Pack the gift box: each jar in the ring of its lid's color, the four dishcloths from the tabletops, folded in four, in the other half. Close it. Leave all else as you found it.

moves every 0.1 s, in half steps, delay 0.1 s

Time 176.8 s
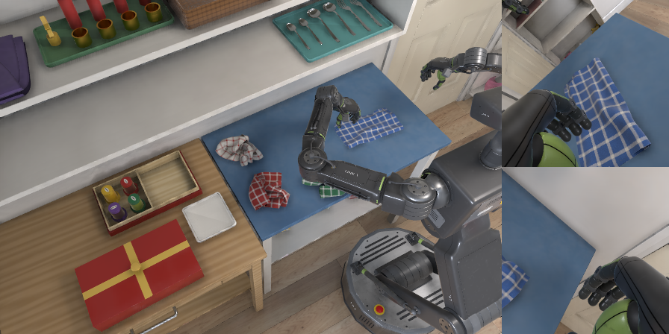C557 R664799537500600500448500585041t515519624i521574625m504575626r488575622l472577609e751764502 L581822508500600500409500459045t515482624i521422626m504421625r488423622l472421609e538775429

L510540509500502500500t500499500i500501500m500501500
L510540509500502498500t500494499i500504499m500502499
L511540507502502499500t500505500i500500501m500501500
L509540506502502499500e511516513
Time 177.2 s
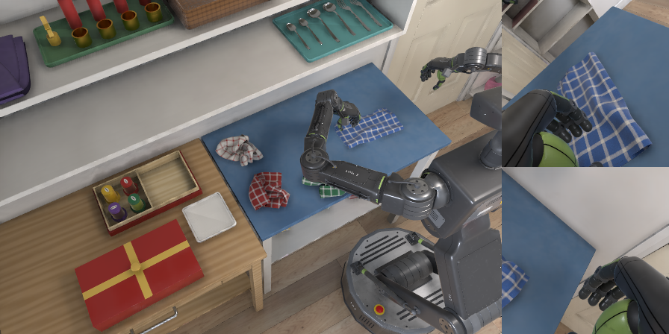C557 R664799537500600500448500585041t515519624i521574625m504575626r488575622l472577609e751764502 L583831510501600500408501461038t515477624i521425625m504423625r488424622l472422609e541780432

L505538503m500501501
L504538501t500502501
L502532499i500500499
L500522498
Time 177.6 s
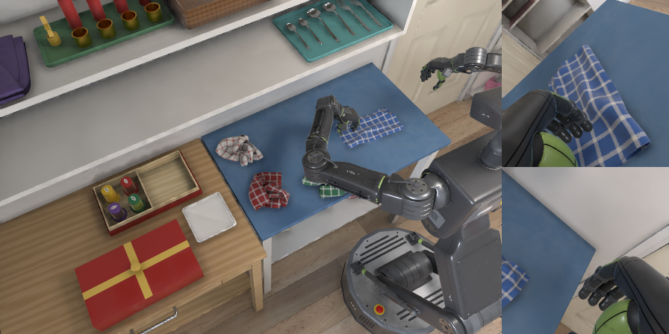C557 R664799537500600500448500585041t515519624i521574625m504575626r488575622l472577609e751764503 L584840511502600501408502462042t515482624i521425626m504424625r488424622l472422609e543784433

L499510498
hold
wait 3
L500500498
L500504498
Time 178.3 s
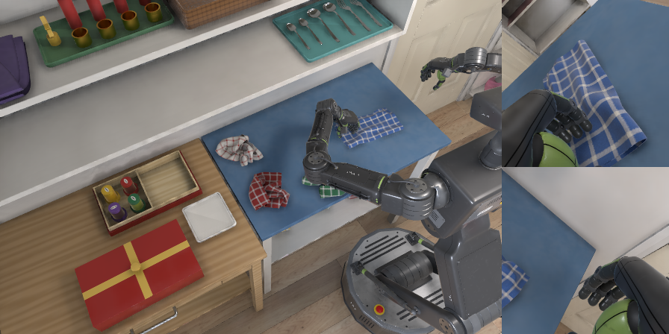C557 R664799537500600500448500585041t515519624i521574625m504575626r488575622l472577609e751764502 L584843511502600501408502462042t515481625i521425625m504425625r488424622l472422609e543785433

L500510498
L500510498
L500510498
L499508498
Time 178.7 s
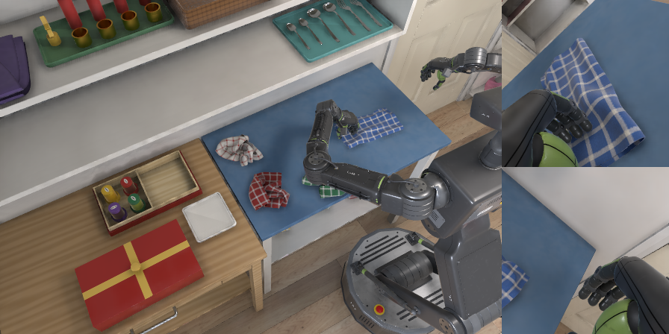C557 R664799537500600500448500585041t515519624i521574625m504575626r488575622l472577609e751764502 L585845511502600501408502462042t515481625i521425625m504425625r488424622l472422609e544786433

L499508498
L500498498
hold
hold
